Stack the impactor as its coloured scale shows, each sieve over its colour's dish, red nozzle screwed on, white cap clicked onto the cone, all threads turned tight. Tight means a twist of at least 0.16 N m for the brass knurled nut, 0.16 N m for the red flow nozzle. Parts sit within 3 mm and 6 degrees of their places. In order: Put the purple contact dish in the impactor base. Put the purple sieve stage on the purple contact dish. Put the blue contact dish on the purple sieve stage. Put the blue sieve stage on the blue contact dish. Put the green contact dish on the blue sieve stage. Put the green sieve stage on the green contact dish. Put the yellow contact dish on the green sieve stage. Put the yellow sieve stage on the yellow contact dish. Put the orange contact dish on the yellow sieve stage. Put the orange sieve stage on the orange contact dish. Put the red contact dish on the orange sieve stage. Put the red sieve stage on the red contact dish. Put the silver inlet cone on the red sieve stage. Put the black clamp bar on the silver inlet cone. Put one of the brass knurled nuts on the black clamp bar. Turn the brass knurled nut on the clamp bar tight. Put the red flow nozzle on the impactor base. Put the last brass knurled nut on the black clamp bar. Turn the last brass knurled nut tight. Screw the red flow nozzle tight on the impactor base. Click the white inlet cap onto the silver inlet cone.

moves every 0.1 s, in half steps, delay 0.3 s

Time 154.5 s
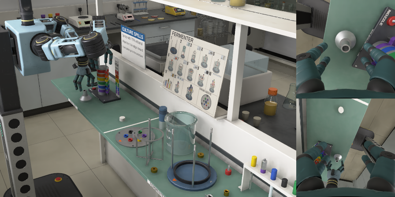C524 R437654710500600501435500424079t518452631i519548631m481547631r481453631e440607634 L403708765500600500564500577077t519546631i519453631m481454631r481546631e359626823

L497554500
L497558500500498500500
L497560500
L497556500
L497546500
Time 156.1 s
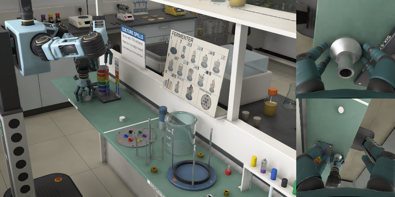C524 R437654710500600501435500424079t518452631i519548631m481547631r481453631e440607634 L403727766500600500563500578072t519543631i519456631m481456631r481544631e361637819

Lt500499500i500505500m500505500r500495500
Lt500497500
Lt500492499i500513499m500513499r500488499
Lt500486498i500520497m500520497r500480497
L497496500t500485499i500522497m500522497r500479497
L497486500t500486499
L497468500e501480504
L497440500t500487498e499464510
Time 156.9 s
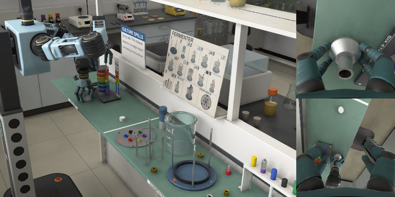C524 R437654710500600501435500424079t518452631i519548631m481547631r481453631e440607634 L403727765500600500563500578059t519537630i519462631m481461631r481537631e361637819

L497410500e496448516
L500382500
L501364501
L506352506
L510348510
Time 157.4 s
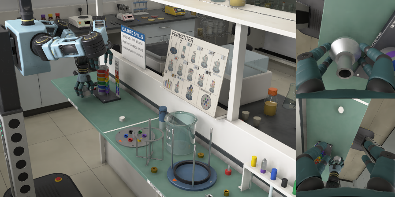C524 R437654710500600501435500424079t518452631i519548631m481547631r481453631e440607634 L403717766500600500563500578058t519536631i519462631m481461631r481536631e361632821

L518350516
L527352521
L538354527
L547358535e500440492
L562374545e508448486
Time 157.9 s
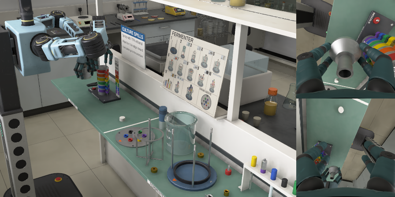C524 R437654710500600501435500424079t518452631i519548631m481547631r481453631e440607634 L405687767500600500563500578058t519536631i519462631m481461631r481536631e357618825

L578396558e516458482
L586436563
L586470563
L568500551
L545514534
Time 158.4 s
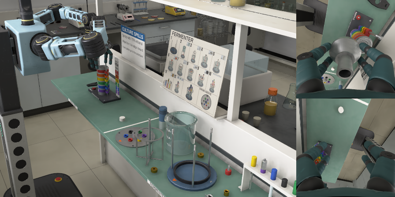C524 R437654710500600501435500424079t518452631i519548631m481547631r481453631e440607634 L417661776500600500563501578058t519536631i519462631m481461631r481536631e356607824

L523516517
hold
hold
L497500500501500499500
hold
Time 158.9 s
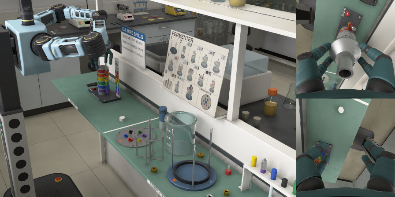C524 R438654710500600501435500424079t518452631i519548631m481547631r481453631e440607634 L429661785499600499563501578058t519536631i519462631m481461631r481536631e361607820

hold
L499512501
L497526503
L497550503
L497568500
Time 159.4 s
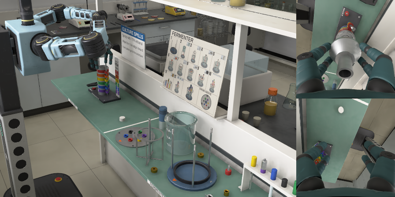C524 R437654710500600501435500424079t518452631i519548631m481547631r481453631e440607634 L429661785500600500563500578058t519536631i519462631m481461631r481536631e361607820

L497576500
L497572500
L497556500
L496540499
L496526499
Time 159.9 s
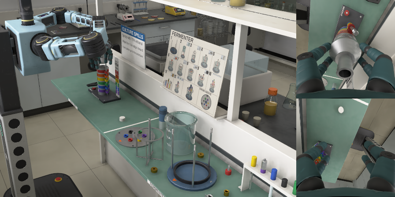C524 R437654710500600501435500424079t518452631i519548631m481547631r481453631e440607634 L429673785500600500563500578058t519536631i519462631m481461631r481536631e362612821

L497516500
L497508500
hold
L497502500
hold
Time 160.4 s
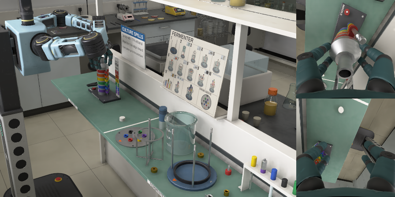C524 R437654710500600501435500424079t518452631i519548631m481547631r481453631e440607634 L429681785500600500563500578058t519536631i519462631m481461631r481536631e362616821

hold
Lt500493499i501511499m501511499r501490499
L497500500t500501500i500501500m500501500r500501500
Lt500502500i500498500m500498500r500502500
L497496500t500504500i500496500m500496500r500504500
L496482504t500509500i500491500m500491500r500509500
L492464511t499509500i500491500m500491500r500509500
L475444537t499505500i500495500m500496500r500506500
L456432567i500499500r500502500
L438436599
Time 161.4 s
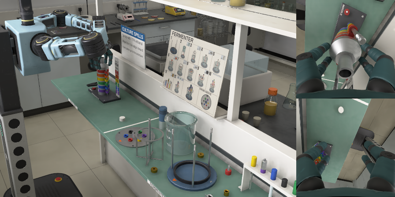C524 R437654710500600501435500424079t518452631i519548631m481547631r481453631e440607634 L429680785500600500563500578068t519542631i519457631m481457631r481541631e362616821

L424446625i500501500m500501500
L417456640
L413460644e388492538
L413462644e393494528
L411462643e398496520
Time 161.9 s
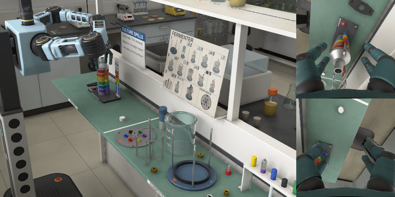C524 R437654710500600501435500424079t518452631i519548631m481547631r481453631e440607634 L421668799501600500563500577078t518547631i519453631m481453631r481547631e349611828

L411462643
L411462643
L417464637
L424468625
L439474598
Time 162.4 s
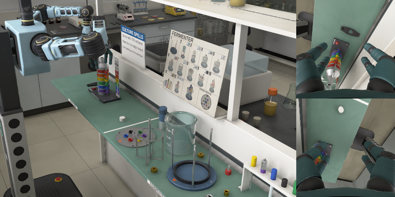C524 R437654710500600501435500424079t518452631i519548631m481547631r481453631e440607634 L403661829501600500563500577078t518547631i519453631m481453631r481547631e326611835

L456482569
L475488540
hold
hold
hold
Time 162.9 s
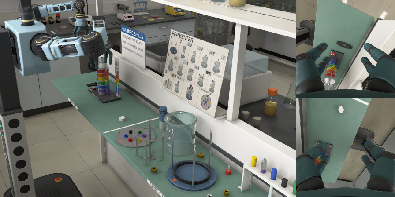C524 R437654710500600501435500424079t518452631i519548631m481547631r481453631e440607634 L389655853501600499563500577078t518547631i519453631m481453631r481547631e315612835

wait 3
L499500496
hold
hold
L499498496
hold
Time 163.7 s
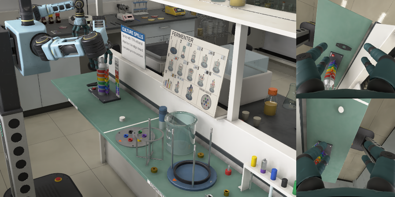C524 R437654710500600500435500424079t518452631i519548631m481547631r481453631e440607634 L388654855500600500563500578078t518547631i519453631m481453631r481547631e315612835

hold
B500496500
B500484500
B500469501
B499455502
L507492484 B499448501
B499447501
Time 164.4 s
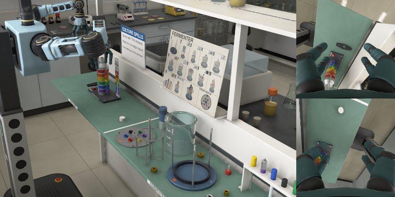C524 R438654709500600500435500424079t518452631i519548631m481547631r481453631e441607632 L388654854500600500563500578078t518547631i519453631m481453631r481547631e316612833

B500454501
B500466501
B500483501
hold
hold
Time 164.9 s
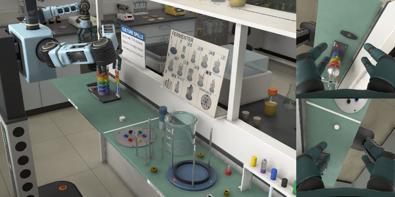C524 R452654685500600501435501424079t518452631i519548631m481547631r481453631e454607610 L402653830500600501563500578078t518547631i519453631m481453631r481547631e328612811

hold
hold
hold
hold
hold
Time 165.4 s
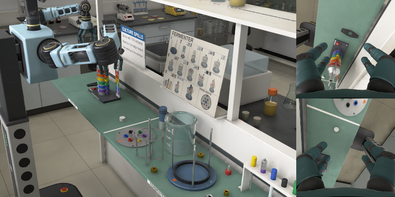C524 R452654684500600500435500424079t518452631i519548631m481547631r481453631e456607607 L402654829500600500563500578078t518547631i519453631m481453631r481547631e329612807

hold
hold
Lt500501500i500499500m500499500r500502500
Lt500507501i500493501m500493501r500507501
Lt500514501i500486501m500486501r500514501
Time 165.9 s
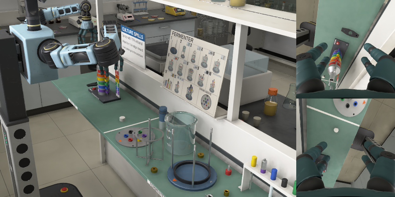C524 R453654683500600501435500424079t518452631i519548631m481547631r481453631e456607607 L403654828500600500563500578078t518547631i519453631m481453631r481547631e330612807

Lt500515500i500483500m500483500r500516500
Lt500512499i500487499m500487499r500513499
hold
hold
hold
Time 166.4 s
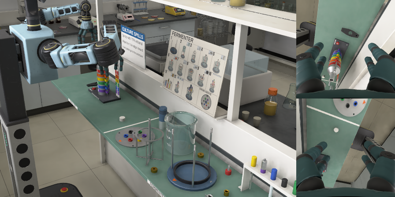C524 R453654683500600501435500424079t518452631i519548631m481547631r481453631e456607607 L403654828500600500563500578102t518560632i519441632m481441632r481559632e330612807

R500484494t500503500i500498500m500498500r500502500 L501514499t500498500i500503500m500503500r500497500
R501468487t500513500i500488500m500488500r500511500 L503534500500496500500t500487500i500512500m500512500r500488500
R510450462r500511500 L508566503500480500500i500512500m500512500r500488500
R520444429500502500500t500513500i500488500m500488500r500511500 L513594507500460500500t500488500i500511500m500511500r500488500
R529454391500504500500t500512500i500488500m500488500r500511500 L517620508500438500500t500488500i500511500m500511500r500489500
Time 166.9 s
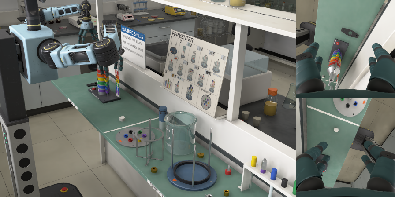C524 R453653683500600501435500424076t518454631i519547631m481547631r481454631e456607607 L403655828500600500563500578112t518564631i519436631m481436631r481564631e330612807

R538472363500508500500t500512500i500488500m500488500r500512500 L518636507501422499500t500488494i500511497m500511497r500489497
R542488344499510501500t500512500i500488500m500488500r500512500 L520642506501412499500t500488489i500511493m500511493r500489492
R545496339497510500500t500510500i500487500m500488500r500513500 L520642508501408499500i500514486m500514486r500486486
R544500337497510500500t500505501i500494500m500494500r500506500 L518644510501406499500t500495492i500506491m500506491r500494491e548536500
R545504339496510499500t500503501i500494500m500494500r500506500 L520644511501408499500t500495494i500505492m500505492r500494492
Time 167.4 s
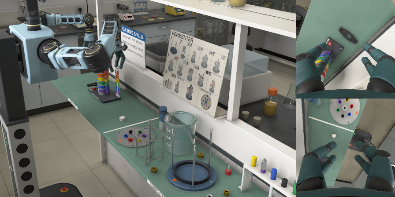C524 R459644665500600502433501426038t518475631i519528631m481528631r481471632e448610594 L406677830500600500531501595072t518543628i519454630m481454630r481546630e332617808

R548514342497512500500t500503500i500496499m500496499r500505499e414548451 L517640511501418499500t500499499i500501500m500501500r500499500
R552528346497512500500t500507498i500489497m500489497r500511497e425540462 L514630508501432499500t500495499i500507498m500507498r500493498
R559548356497512500500t500500499i500499500m500498500r500502500e433520470 L510604507501454499500t500498499i500503499m500503499r500497499
R565564364496512499500e442496476 L506574503501474499500t500494498i500507498m500508498r500493498
R569578371496514499500 L503540503t500493497i500511496m500511496r500489496
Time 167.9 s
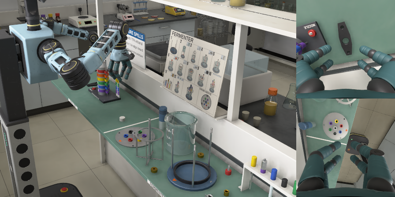C524 R469645633500600502428501431018t518483631i519518631m481518631r481482631e429621577 L410707832499600499469500595054t518535618i519464620m481464619r481535619e342625808

R569588377496514499500 L500518500t500502500i500498499m500498499r500502499
R570592381497512497500r500499500 Li500495499m500495499
R572594382497512497500m500501500
R573596384496512496500 Lm500496500
R572596385496512496500
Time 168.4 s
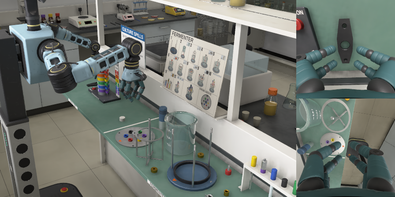C524 R483659606498600501422500438018t518483631i519517631m481516631r481484631e417622573 L412719832500600500454500589042t518530616i519472617m481472617r481528616e348631806

R568604390497512497500
R562612398497510497500
R549628419497510497500
R534640441496508496500
R517642466496508496500
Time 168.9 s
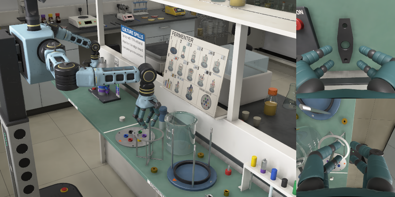C524 R498679584499600502417500445018t518483631i519517631m481517631r481483631e422621574 L412719832500600500454500589051t518533617i519467617m481467617r481533617e348631806

R506632483
R500606492
R499576496
R497544497
hold
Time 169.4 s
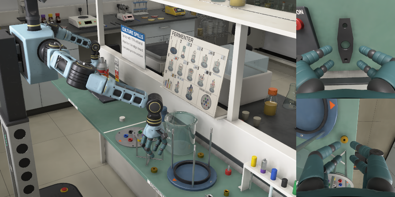C524 R504707574499600501414500450018t518483631i519517631m481517631r481483631e433623580 L412719832500600500454500589051t518533617i519466617m481467617r481533617e348631806

hold
hold
hold
hold
hold
L497500503
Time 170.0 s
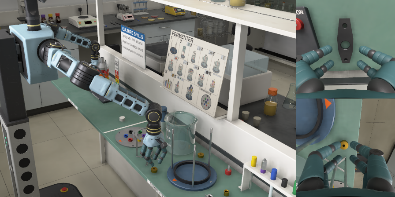C524 R505715574500600500414500450018t518483631i519517631m481517631r481483631e437624583 L412719832500600500454500589051t518533617i519466617m481467617r481533617e348631806

hold
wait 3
L496508499500498500500
L494520497500496500500
L493536496500494500500
L493548496501492499500
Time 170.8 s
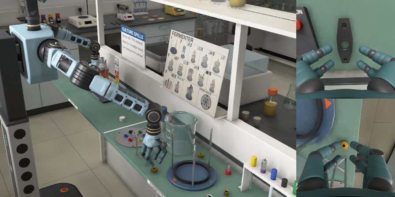C524 R505715574500600500414500450018t518483631i519517631m481517631r481483631e437624583 L412719833500600500454500589051t518533617i519466617m481467617r481533617e348631806

L494552497
L497548497
L499536499
L497524500500500500500
L497512500
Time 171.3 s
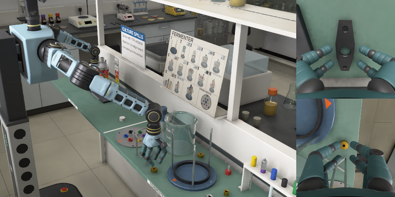C524 R505715574500600500414500450018t518483631i519517631m481517631r481483631e437624583 L411727832500600500451500587051t518533617i519466617m481466617r481533617e349635805

L497506500
hold
hold
hold
Lt500494495i500506495m500506495r500494495
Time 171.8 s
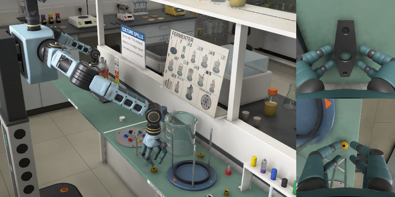C524 R505715574500600500414500450018t518483631i519517631m481517631r481483631e437624583 L411731832500600500450500587051t518533617i519467617m481467617r481533617e351637804

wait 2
Lt500497497i500503497m500503497r500497497
Lt500499500i500502500m500502500r500498500
Lt500497499i500505499m500505499r500495499
L497502500
Lt500497499i500505498m500505498r500495498
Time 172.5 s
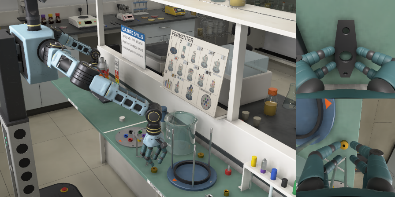C524 R505715574500600500414500450018t518483631i519517631m481517631r481483631e437624583 L411732832500600500450500587038t518527611i519473612m481473612r481527612e351637804

Lt500498499
Lt500498499i500503498m500504498r500496498
L499502501t500496497i500504496m500504496r500495496
Lt500493496i500508495m500508495r500492495
hold
L497502500i500510495m500509495r500491495
Lt500493497m500510495
Lt500492496r500490494
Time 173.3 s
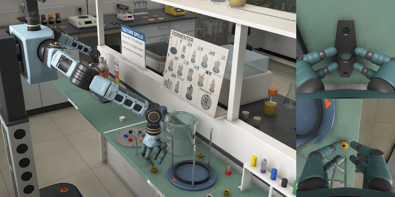C524 R505715574500600500414500450018t518483631i519517631m481517631r481483631e437624583 L411732832500600500450500587031t518523609i519476610m481476610r481523610e351637804

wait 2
L497488500
L497470497500502500500
L500438492500510500500
L501410484500522500500
R497498500 L506382475500540500500
L507366465500556500500
L508356458500568500500
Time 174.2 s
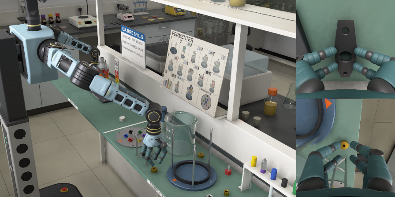C524 R505715574500600500414500450018t518483631i519517631m481517631r481483631e437624583 L411728832500600500452500588031t518523609i519476610m481476610r481523610e349635805

L508352455499576501500
L510352453499582501500
L510352453499586501500
L510352453499590501500e494454500
L511356449499590501500e504456499
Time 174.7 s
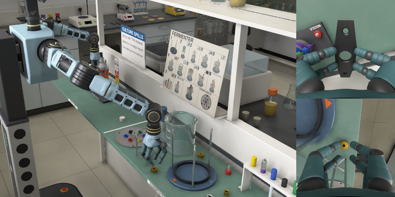C524 R505715574500600500414500450018t518483631i519517631m481517631r481483631e437624583 L413701825501600501488499599031t518523609i519476610m481476610r481523610e341624808

L514368432499588501500e514458497
L521384411499584501500i500511494m500511494r500491495e524464496
L525416387499580501500e538466493
L531448370499574501500e551476491
L531480367499560501500e551486491
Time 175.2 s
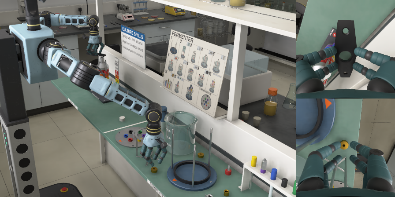C524 R505715574500600500414500450018t518483631i519517631m481517631r481483631e437624583 L416671814501600501548499588031t518523609i519476610m481476610r481523610e339616808

L528498378499546501500e555492490
L520512409499528501500
L513518439
L504514467
hold
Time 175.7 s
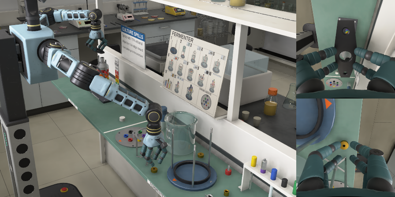C524 R505715574500600500414500450018t518483631i519517631m481517631r481483631e437624583 L422661790500600501583499555031t518523609i519476610m481476610r481523610e347611806

hold
L497500500499500499500
hold
hold
L509502508
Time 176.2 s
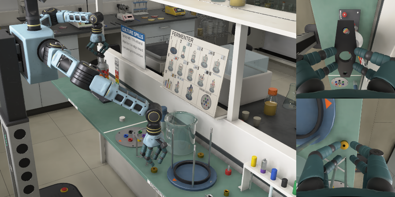C524 R505715574500600500414500450018t518483631i519517631m481517631r481483631e437624583 L424663782500600500587500550031t518523609i519476610m481476610r481523610e351611806

L520508514
L524520518
L523532517
L514534511
L506530506
L499530501
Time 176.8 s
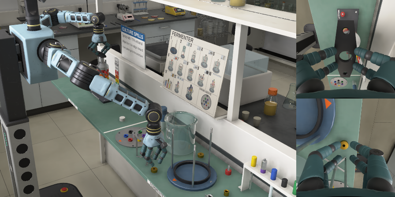C524 R505715574500600500414500450018t518483631i519517631m481517631r481483631e437624583 L427664783500600500587500550031t518523609i519476610m481476610r481523610e353612805

L497532500
L496534501
L496532501
L497524500
L497518500
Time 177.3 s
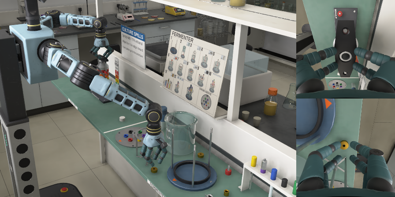C524 R505715574500600500414500450018t518483631i519517631m481517631r481483631e437624583 L429671785500600500587500550031t518523609i519476610m481476610r481523610e355614805

L497510500
hold
hold
R499504504
R500512508
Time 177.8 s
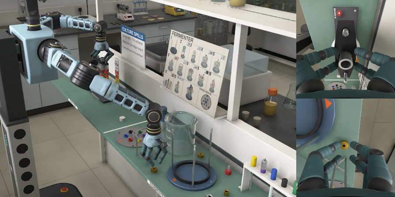C524 R505715574500600500414500450018t518483631i519517631m481517631r481483631e437624583 L429676785500600500587500550031t518523609i519476610m481476610r481523610e355616805

R501526510
R501538510
R500546508
R500546506
R497540503
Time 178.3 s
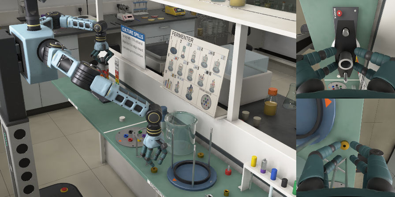C524 R505717575500600500414500450018t518483631i519517631m481517631r481483631e438625584 L429676785500600500587500550031t518523609i519476610m481476610r481523610e355616805

R497530500
R497516500
hold
R499500501
hold
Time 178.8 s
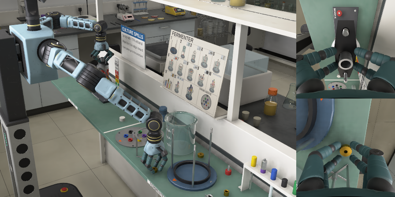C524 R505726575500600500414500450018t518483631i519517631m481517631r481483631e442628588 L429676785500600500587500550031t518523609i519476610m481476610r481523610e355616805

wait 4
R497496503
hold
hold
hold
Rt500504500i500495500m500495500r500505500 Lt500495497i500509495m500508495r500493497
